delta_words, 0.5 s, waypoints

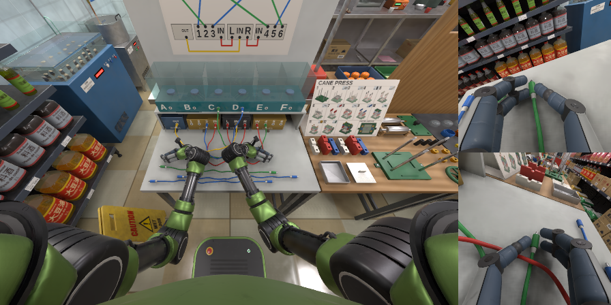R 205 667 450, 91 41 1, 18 -36 -92, 13, tips 0 -14 144, 12 17 146, -12 16 147. L -331 668 449, -94 34 5, 18 38 91, 7, tips 0 8 145, 12 -20 146, -12 -13 146. Base. Head 0 55. Camera 1503, 0 82 57, 100 0 0

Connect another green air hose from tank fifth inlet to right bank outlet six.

R down 4 tipnear 1 open 10t500490502i500499500m500500500 L down 4 tipaway 0 close 7t500489495i500500500m500519491 B500500500
